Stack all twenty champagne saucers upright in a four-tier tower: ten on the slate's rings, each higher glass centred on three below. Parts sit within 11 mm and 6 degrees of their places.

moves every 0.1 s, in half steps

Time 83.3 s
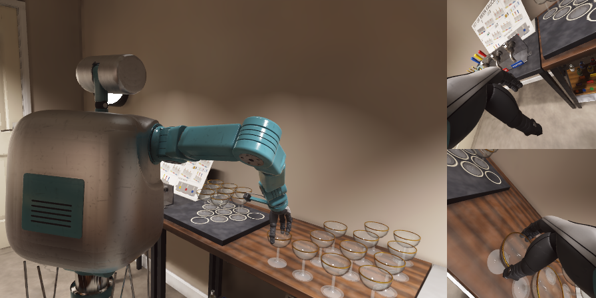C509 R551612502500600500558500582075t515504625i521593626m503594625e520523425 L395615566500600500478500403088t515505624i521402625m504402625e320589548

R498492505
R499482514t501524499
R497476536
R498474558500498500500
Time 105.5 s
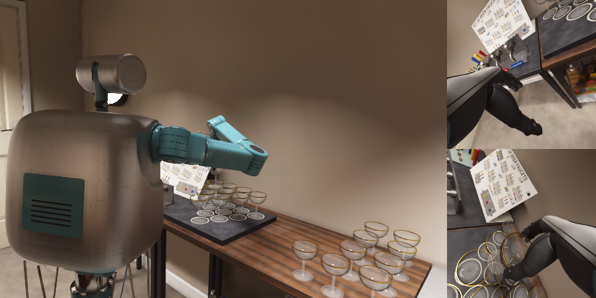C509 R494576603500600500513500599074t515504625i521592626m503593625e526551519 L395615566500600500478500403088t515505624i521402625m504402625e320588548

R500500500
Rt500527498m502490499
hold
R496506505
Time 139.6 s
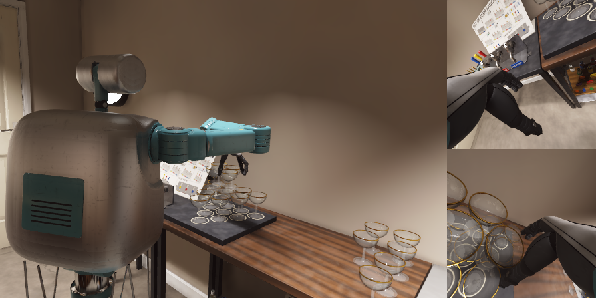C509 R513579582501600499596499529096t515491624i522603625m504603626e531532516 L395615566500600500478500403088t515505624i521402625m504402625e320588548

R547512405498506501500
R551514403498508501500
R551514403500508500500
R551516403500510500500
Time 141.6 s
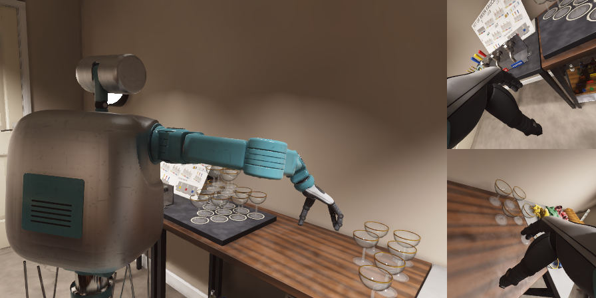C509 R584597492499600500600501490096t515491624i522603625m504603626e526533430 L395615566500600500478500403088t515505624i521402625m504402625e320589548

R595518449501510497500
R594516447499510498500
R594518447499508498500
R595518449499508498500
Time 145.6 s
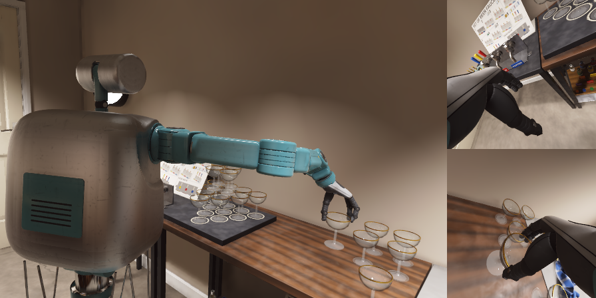C509 R599594508500600500599500511074t515503625i521591626m504592625e534534444 L395615566500600500478500403088t515505624i521402625m504402625e320588548

R438472590500470500500
R438472590500470500500
R438470590501470502500
R440470589501470502500
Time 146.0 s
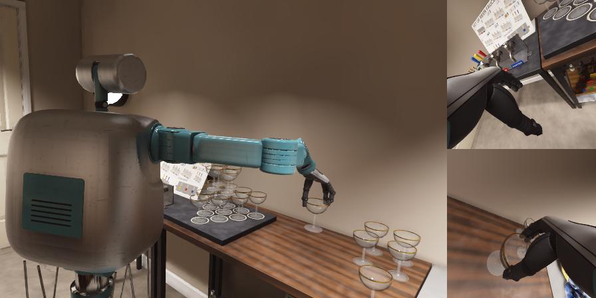C509 R586588527500600500595500533074t515503625i521591626m504592625e536534449 L395615566500600500478500403088t515505624i521402625m504402625e320588548

R440470589500470500500
R438472590500470500500
R438472590501470502500
R438470590501468502500
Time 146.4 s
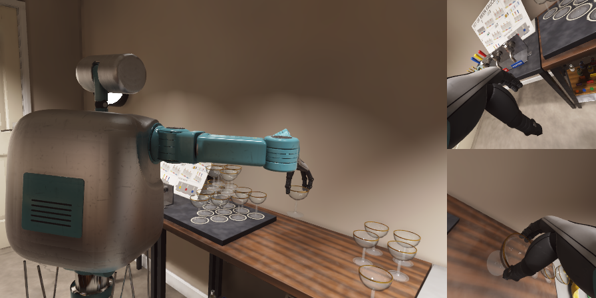C509 R573582546500600500585500553074t515503625i521591626m504592625e539534459 L395615566500600500478500403088t515505624i521402625m504402625e320588548

R437472588500470500500
R437474588500472500500
R435476589500472500500
R433480588500474500500
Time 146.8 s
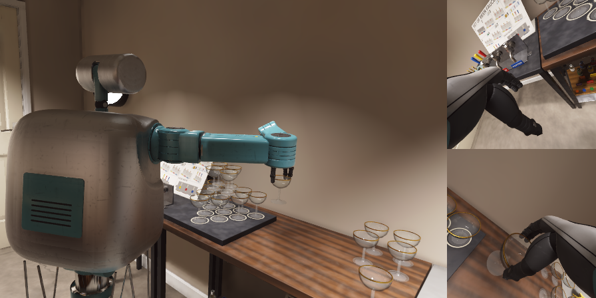C509 R559577565500600500572500570074t515503625i521591626m504592625e541534473 L395615566500600500478500403088t515505624i521402625m504402625e320588548

R429486586501476502500e501492575
R429490586501476502500e496488571
R428492584502478499500t502522500
R430498579500482500500
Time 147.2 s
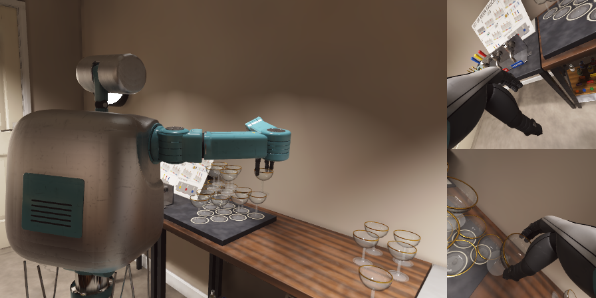C509 R545575581500600500561500580074t515503625i521591626m504592625e541532489 L395615566500600500478500403088t515505624i521402625m504402625e320588548

R434502567500486500500
R445504554502490499500
R460504539502494499500
R475504525
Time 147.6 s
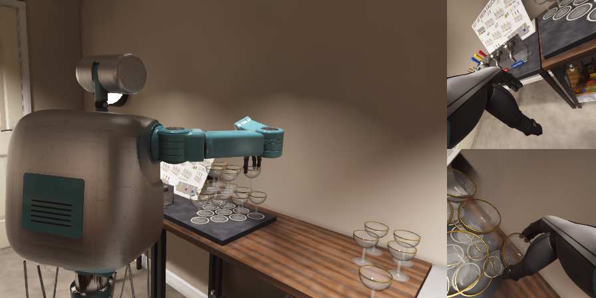C509 R533576594500600500554500584074t516502625i521591626m504592625e538532501 L395615566500600500478500403088t515505624i521402625m504402625e320588548

R488502511
hold
R500498500
hold
R498500501
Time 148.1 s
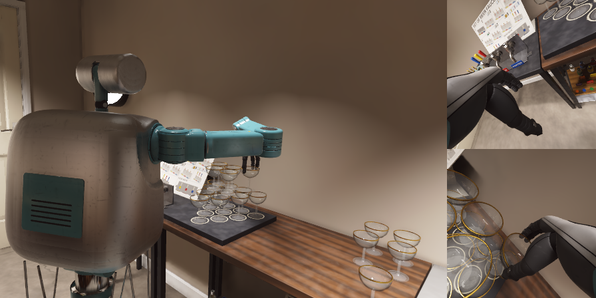C509 R532576595500600500554500584074t516502625i521591626m504592625e537533503 L395615566500600500478500403088t515505624i521402625m504402625e320588548

R492506507501500497500
R486514512
R489516513501500497500
R493514508t500517501i500488501m500494500
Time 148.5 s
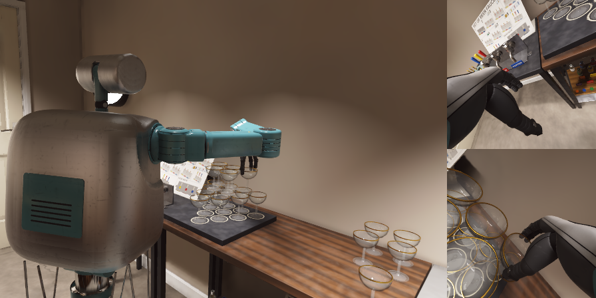C509 R530579597502600501554499584074t516502625i521591626m504592625e536533505 L395615566500600500478500403088t515505624i521402625m504402625e320588548

R497508504t500506500i500496500m500498500
R500504500t500499500i500501500m500501500
Rt500499500i500501500m500501500
Rt500499500i500502500m500502500
Rt500499500i500502500m500503500
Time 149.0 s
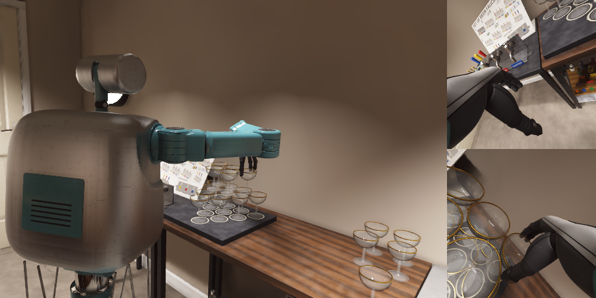C509 R529580597502600501554498584079t516499625i521593626m504594625e536534505 L395615566500600500478500403088t515505624i521402625m504402625e320588548

Rt500495500i500506500m500507500
Rt500490498m500508500
Ri500506499m500506500
R500498500t500497499i500504499
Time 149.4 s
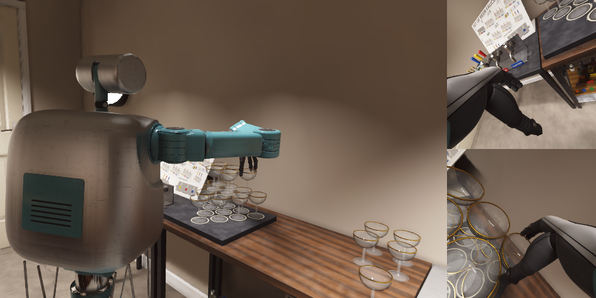C509 R530580597502600501554498584095t516491624i521600626m504602625e536534505 L395615566500600500478500403088t515505624i521402625m504402625e320588548

R500486500
R500472500
R500462500
R503462496t500499500e501480497
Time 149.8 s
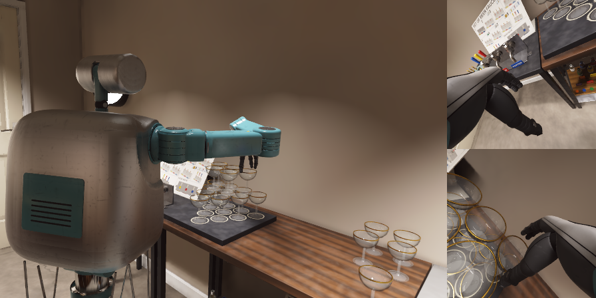C509 R530576597502600501554498584096t516491624i521603625m504603625e536532505 L395615566500600500478500403088t515505624i521402625m504402625e320588548

R510474481500502500500
R520486461500504500500
R531498437500504500500
R542508419498504501500
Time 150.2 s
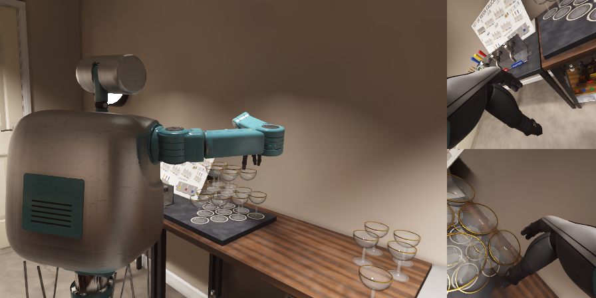C509 R532571592502600501555498583096t516490624i521603625m504603625e539531498 L395615566500600500478500403088t515505624i521402625m504402625e320589548

R547516407499506503500
R549518404499508503500
R551520403500508500500
R551522403498508501500
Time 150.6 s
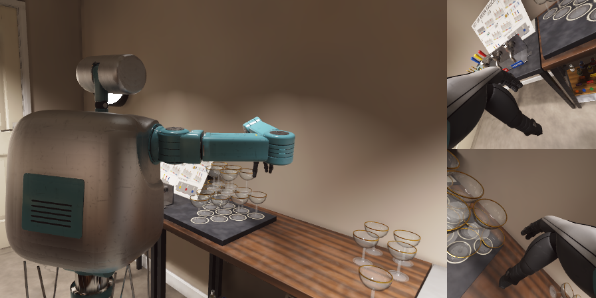C509 R543574572501600501559499581096t516490624i521603625m504603625e542533477 L395615566500600500478500403088t515505624i521402625m504402625e320589548

R549524404498508501500
R549524404498508501500
R549524404498510501500
R549524404500510500500
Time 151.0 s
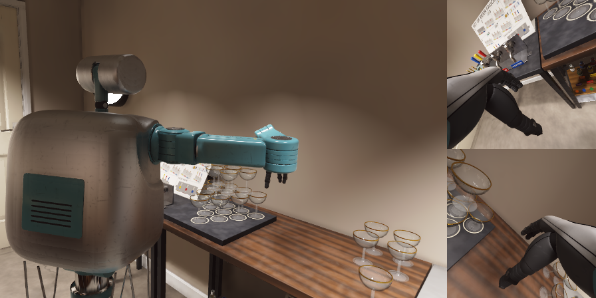C509 R555580549501600500565499576096t516490624i521603625m504603625e539534456 L395615566500600500478500403088t515505624i521402625m504402625e320589548

R549524404500510500500e469506416
R551524403498510501500e466510423
R549524404499510503500
R548524402500510500500
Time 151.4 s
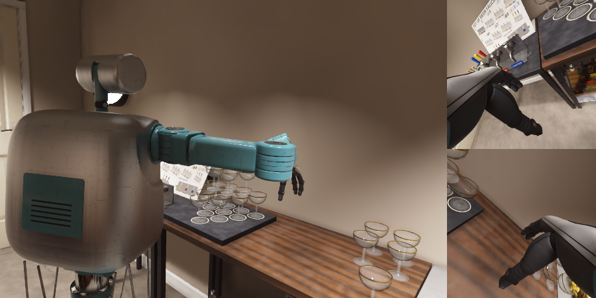C509 R566585528500600500570500571096t516490624i521603625m504603625e531535439 L395615566500600500478500403088t515505624i521402625m504402625e320588548

R548524402500510500500
R549524404498510501500e462504448
R551524403498510501500e464506456
R552524404500510500500e463506459
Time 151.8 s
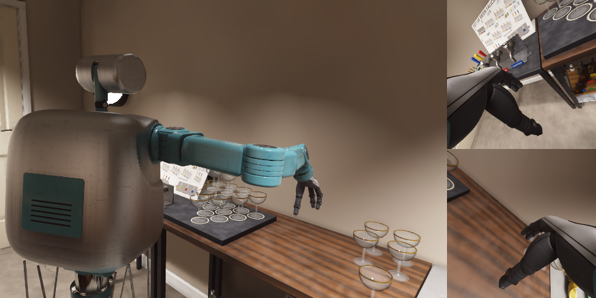C509 R575590510500600500575500567096t516490624i521603625m504603625e523536427 L395615566500600500478500403088t515505624i521402625m504402625e320588548

R549524404500510500500
R549524404500508500500
R549524404500508500500
R551524403500510500500e481514483
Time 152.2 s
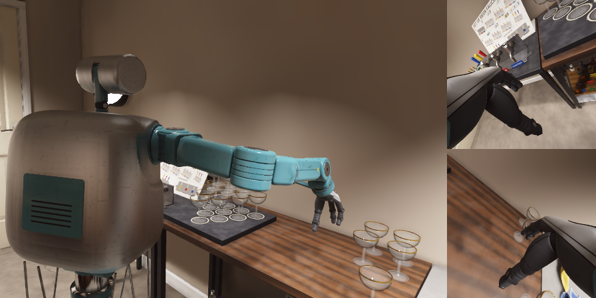C509 R587595486500600500579500561096t516490624i521603625m504603625e517537421 L395615566500600500478500403088t515505624i521402625m504402625e320589548

R549524404500508500500e487522489
R548524402499508498500
R548524402499508498500
R548522406500506500500
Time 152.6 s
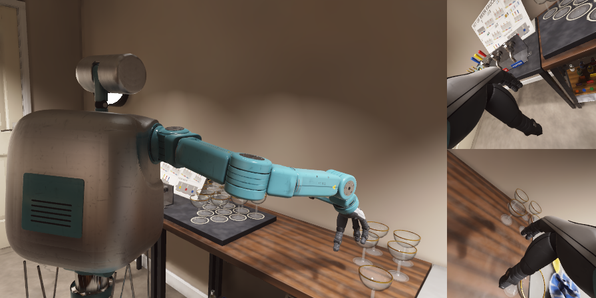C509 R598600466500600501583500556096t516490624i521603625m504603625e515541420 L395615566500600500478500403088t515505624i521402625m504402625e320588548

R545522413498504501500
R540520425497504499500
R529514445
R518508462
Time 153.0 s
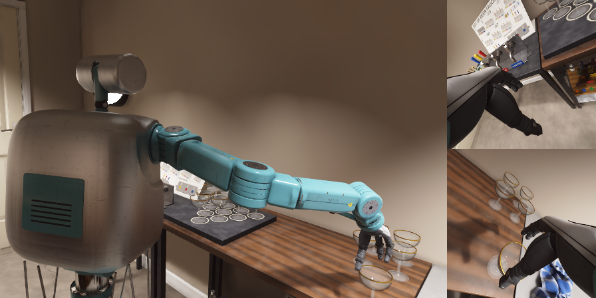C509 R606605450500600500584500554096t516490624i521603625m504603625e518546423 L395615566500600500478500403088t515505624i521402625m504402625e320588548

R508504482
hold
hold
R500500500
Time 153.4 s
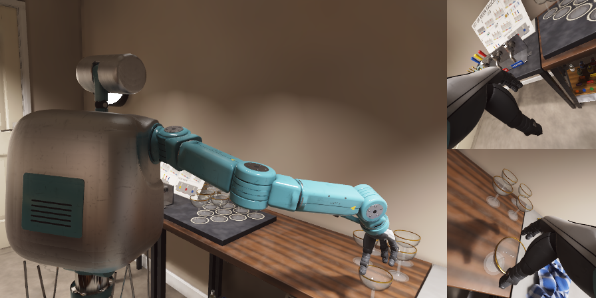C509 R607605447500600500584500554096t516490624i521603625m504603625e518547423 L395615566500600500478500403088t515505624i521402625m504402625e320588548

R500502500t500502501i500499501m500499500
R500512500
R498520501t500505501i500496501m500498500
R498526501t500503501i500499500m500499500
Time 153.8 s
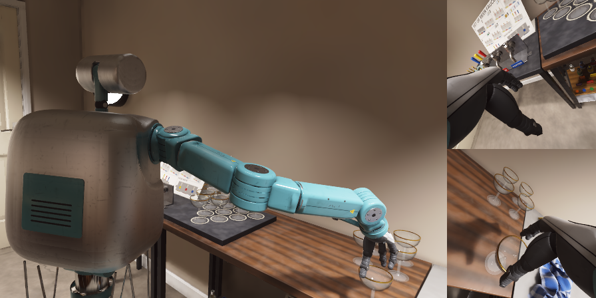C509 R607608447500600500584500554092t516493624i521598627m504602625e518548424 L395615566500600500478500403088t515505624i521402625m504402625e320588548

R499528498t500509502i500497500m500497500
R500520500t500503500i500502499m500496500
R500512500t499506499i500507498m500490500
Rt500499500i500506499m500499500
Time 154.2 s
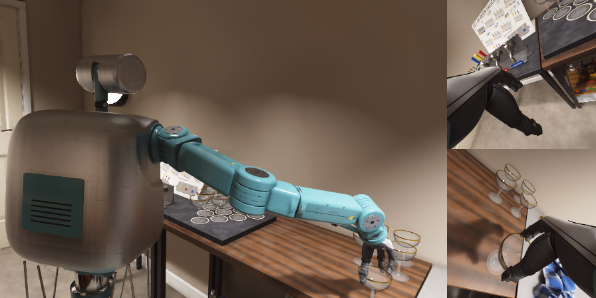C509 R607612447500600500584500554082t515499625i521598627m504595625e518550425 L395615566500600500478500403088t515505624i521402625m504402625e320588548

Rt500508502i500497501m500498500
Rt500519502i500488502m500497500
Rt501524501i499486502m500494500
Rt501522500i499486502m500492500
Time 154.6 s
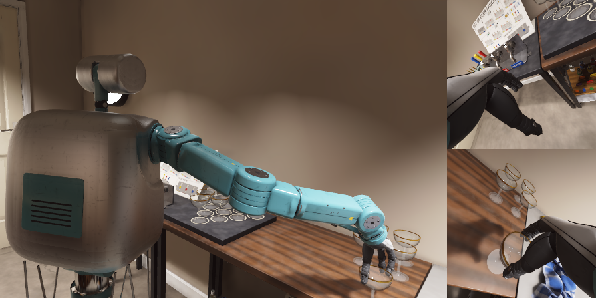C509 R607612447500600500584500554077t515504626i521596627m504595625e518550425 L395615566500600500478500403088t515505624i521402625m504402625e320588548

Ri499485502m501491500
R498498501m501490500
R494492506
R488484511
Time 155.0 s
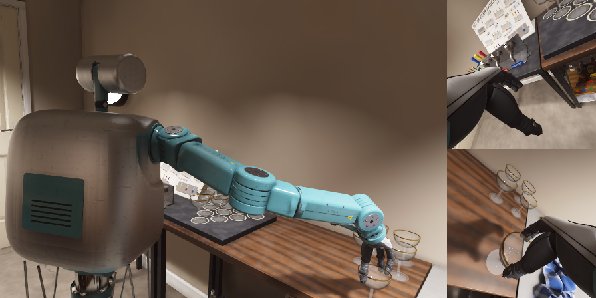C509 R606611448500600500584500554076t516504626i521596627m504594626e518550424 L395615566500600500478500403088t515505624i521402625m504402625e320588548

R476476527500496500500
R462470542500492500500
R446468558500486500500
R436468570503480501500
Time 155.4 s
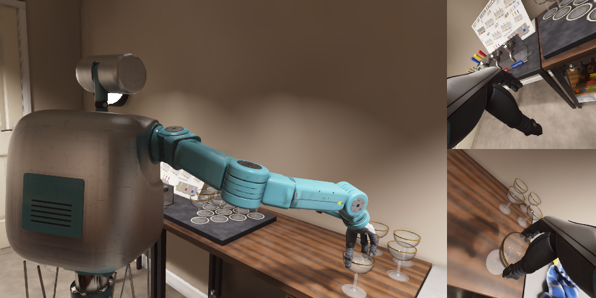C509 R597605458500600499580500560076t516503626i521595627m504594626e513545419 L395615566500600500478500403088t515505624i521402625m504402625e320588548

R430468576503476501500
R427470578501474502500
R426472581500472500500e487486489
R426474581501470502500e492492493
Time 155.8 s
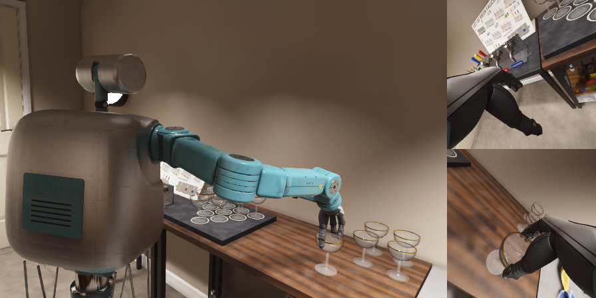C509 R581599475501600500567500574076t516503626i521595627m504594626e509540415 L395615566500600500478500403088t515505624i521402625m504402625e320588548

R428474580501468502500e500494500
R428474580501466502500t500521499i500486501m500492499e504496503
R427474582501464502500
R426474581501464502500
